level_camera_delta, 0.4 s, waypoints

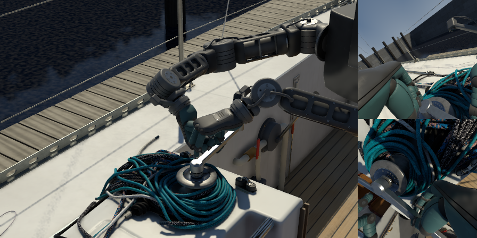R 86 716 1209, 80 4 -60, -5 100 1, 7, tips 15 37 122, 21 60 125, 4 58 124, -13 57 121. L 33 692 1123, -34 94 -3, 88 33 33, 0, tips 21 -44 80, 18 -48 125, 6 -44 74, -10 -40 66. Base. Camera 1056, -1 47 88, 100 2 0

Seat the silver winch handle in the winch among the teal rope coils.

R499502500500500500493t504543472i498468482m501485492r501494498 L500501500t500500500i500500500m500500500r500500501 B500500500
